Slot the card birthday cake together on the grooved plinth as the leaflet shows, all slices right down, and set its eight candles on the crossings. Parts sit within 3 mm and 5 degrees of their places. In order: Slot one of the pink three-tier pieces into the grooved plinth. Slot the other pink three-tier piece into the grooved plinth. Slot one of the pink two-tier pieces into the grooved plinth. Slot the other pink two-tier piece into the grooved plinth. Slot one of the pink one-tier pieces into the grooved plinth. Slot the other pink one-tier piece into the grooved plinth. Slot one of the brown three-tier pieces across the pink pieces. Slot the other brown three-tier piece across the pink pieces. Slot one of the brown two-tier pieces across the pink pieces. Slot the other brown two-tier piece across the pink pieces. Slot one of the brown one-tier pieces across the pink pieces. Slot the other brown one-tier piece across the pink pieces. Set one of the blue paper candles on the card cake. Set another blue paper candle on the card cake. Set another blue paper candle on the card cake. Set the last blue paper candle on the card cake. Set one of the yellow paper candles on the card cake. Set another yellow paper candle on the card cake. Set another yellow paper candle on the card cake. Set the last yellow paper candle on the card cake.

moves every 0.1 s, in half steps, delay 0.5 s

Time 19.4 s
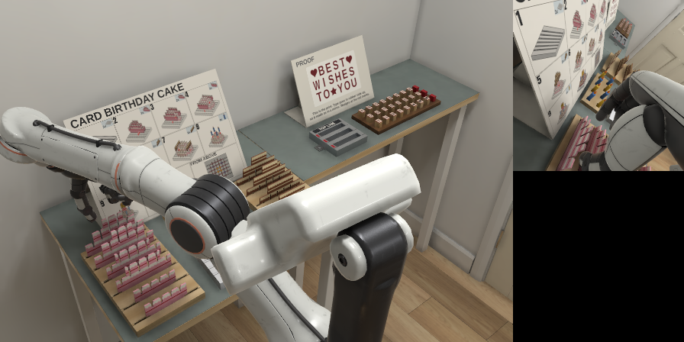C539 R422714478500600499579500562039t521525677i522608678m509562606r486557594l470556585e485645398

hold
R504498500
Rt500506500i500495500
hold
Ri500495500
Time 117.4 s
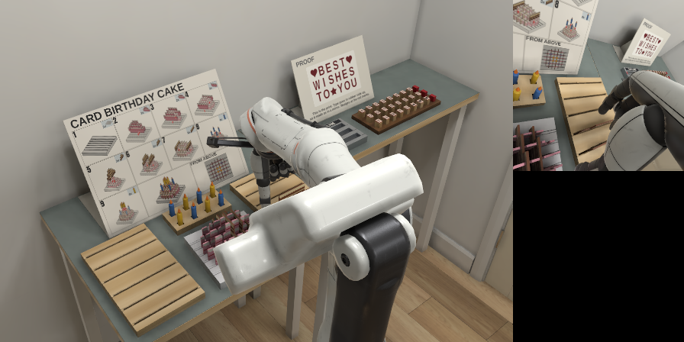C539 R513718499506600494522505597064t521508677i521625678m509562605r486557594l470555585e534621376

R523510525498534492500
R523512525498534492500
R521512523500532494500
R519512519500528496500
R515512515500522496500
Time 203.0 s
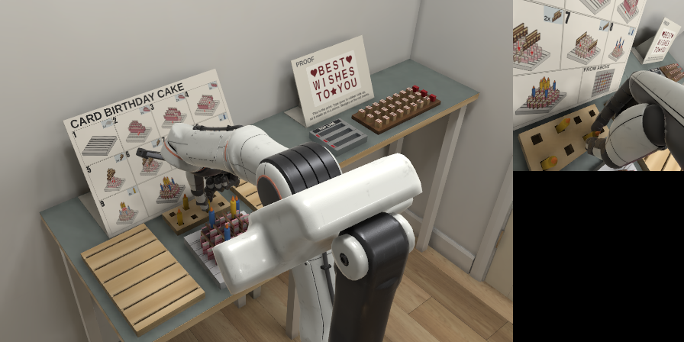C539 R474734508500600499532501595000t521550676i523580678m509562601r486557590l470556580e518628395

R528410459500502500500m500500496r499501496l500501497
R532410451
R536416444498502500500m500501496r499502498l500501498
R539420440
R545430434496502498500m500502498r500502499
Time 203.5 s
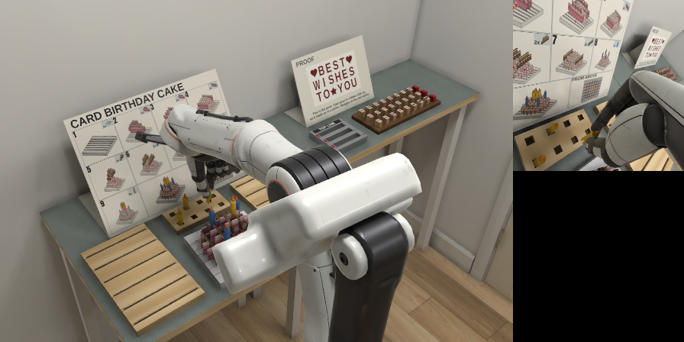C539 R476718504499600500532500595000t522550676i523580678m509562594r486558583l470558575e523624387

R547446430496504498500
R545486432
R539528440498502498500
R526554461
R511556483
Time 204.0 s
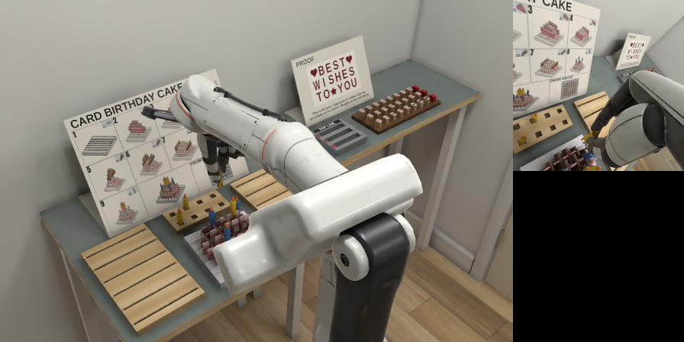C539 R486696489499600500534500594000t522551676i523580678m509563589r486560580l469559573e535620369

R504548496
R502532498
R502514498
hold
hold
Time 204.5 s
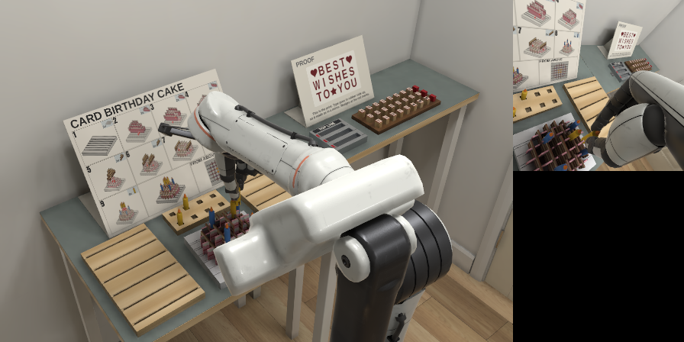C539 R494702476499600500536500593000t522551676i523580678m510564589r486560580l469559573e542620357

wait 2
R500500502500502500500
R500504504500502502500
R502506502
R502508500
R500508500
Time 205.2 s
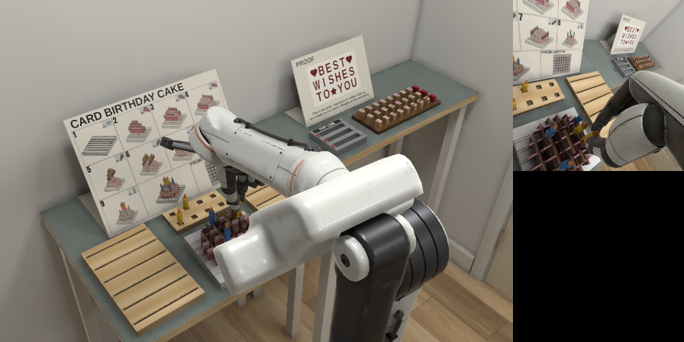C539 R494706476500600500536501593000t522551676i523580678m510564589r486560580l469559573e541620358

R500510500
R502510500
R502510500
R502510500
R500510498
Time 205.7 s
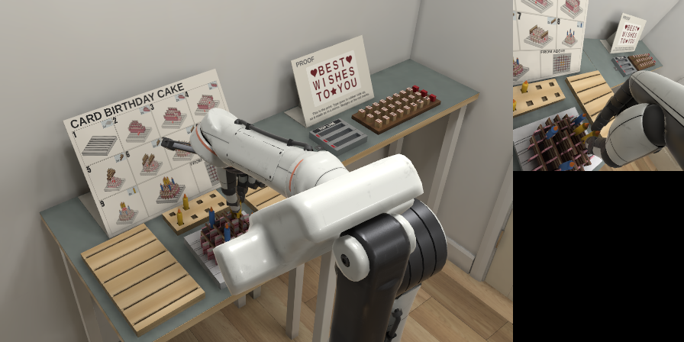C539 R494708477499600499537501593000t522551676i523580678m510564589r486560580l469559573e541620359

R500508498
hold
hold
hold
R502500500t500504499i500496499
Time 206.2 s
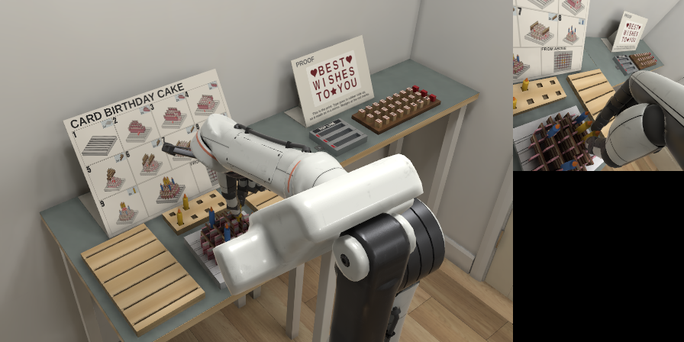C539 R494711477499600499537501593000t522551676i523580678m510564589r486560580l469559573e541620359

Rt501500500i500499500
Rt500499500i500501500
Rt500498500i500501500
Rt500498500i500502500
Rt500497500i499503500
hold
Rt500499500i499504500m500501504r500498505l500500503
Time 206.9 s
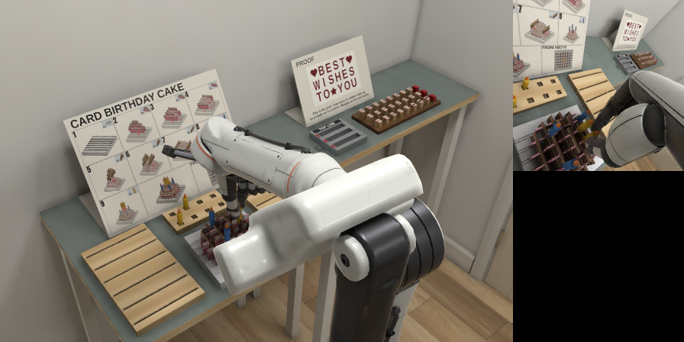C539 R494712477499600500537501593002t522550677i523581678m510564589r486560580l469559573e541620359

Rm500498509l500499505
Rm500495509r500496506l501496506
R500490500i500501500m499498509r500499508l501497507
R500476500m499502505l500500504
R498458500m499502505r500501505l500501504
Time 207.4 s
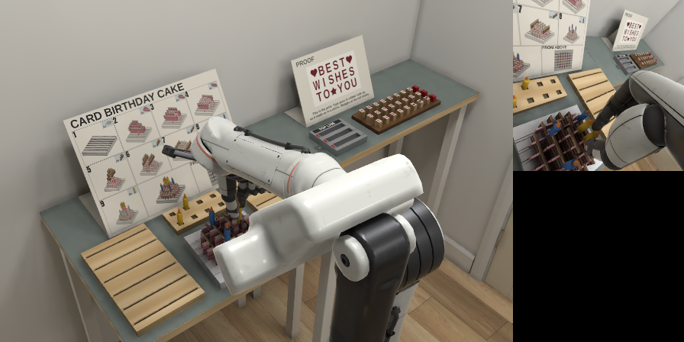C539 R494712477499600500537501593007t521546677i522584678m510564589r486560580l469559573e541620359

R494444502498498500500r500500503l501500502
R473450513498492496500
R441472531498484492500m500499502l501499501
R420502542498478490500
R414528546500474492500
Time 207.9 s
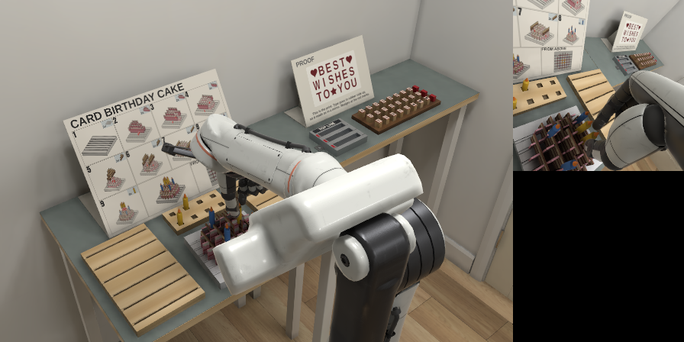C539 R494708477499600500537501593008t521546677i522587678m509563602r486557591l469557582e541620359

R418544544500476494500
R422554540500476494500
R430560537500478494500
R435564533502480496500
R449562526502484498500
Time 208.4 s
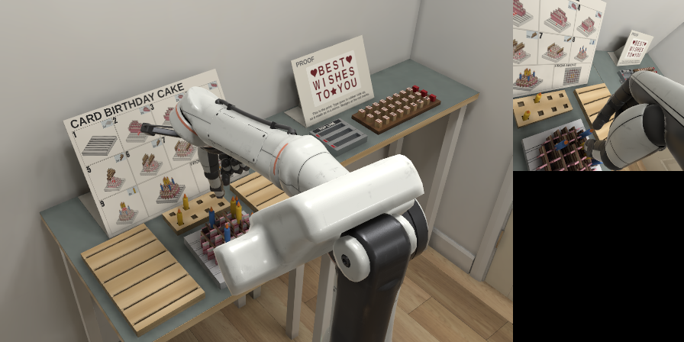C539 R481701484505600498524501597007t521546677i522587678m509561605r486557594l470556584e533620370

R463558518502488500500
R478546511502494500500
R492532504
R498518500502498502500
R502510500
